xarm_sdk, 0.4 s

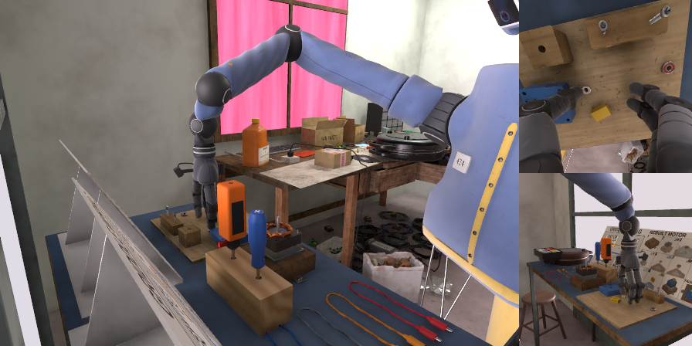R 777 -212 39, 0 0 -100, 30 -95 0, 77, tips 0 -50 177, 15 49 178, -15 50 178. Base. Camera 686 665 401, -6 -96 -26, -100 7 0
arm.set_servo_cartesian([777.2, -212.4, 38.9, -180.0, -0.3, 17.7])
arm.set_gripper_position(431)
arm.move_thumb(0.0, -50.3, 176.9)
arm.move_index(15.2, 49.1, 177.6)
arm.move_middle(-15.2, 49.8, 177.7)
base.move(0.0, 0.0, 0.0)

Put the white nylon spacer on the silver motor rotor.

arm.set_servo_cartesian([779.6, -221.1, 33.8, -180.0, -0.3, 18.3])
arm.set_gripper_position(433)
arm.move_thumb(0.0, -50.5, 176.9)
arm.move_index(15.2, 49.5, 177.7)
arm.move_middle(-15.2, 49.7, 177.8)
